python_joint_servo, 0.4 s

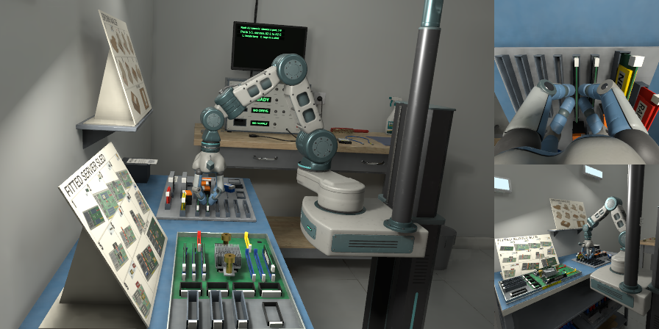R joints 72 -79 19 114 0 47 52, 463 -117 47, 1 0 -100, 70 -72 0, 15, tips 0 -17 157, 17 0 158, 0 17 158, -18 0 157. Torso joints 575. Base. Camera 513 1277 486, -12 -97 -22, -99 11 7
arm.servo_j([1.263, -1.381, 0.324, 1.984, 0.003, 0.829, 0.915])
arm.gripper.move(0.015)
arm.move_thumb(0.000, -0.017, 0.157)
arm.move_index(0.017, 0.000, 0.158)
arm.move_middle(0.000, 0.017, 0.158)
arm.move_ring(-0.018, 0.000, 0.157)
torso.move(0.575)
base.move(0.000, 0.000, 0.000)

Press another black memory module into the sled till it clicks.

arm.gripper.move(0.000)
arm.move_thumb(0.000, -0.006, 0.152)
arm.move_index(0.001, 0.000, 0.150)
arm.move_middle(0.000, 0.001, 0.150)
arm.move_ring(-0.001, 0.000, 0.150)
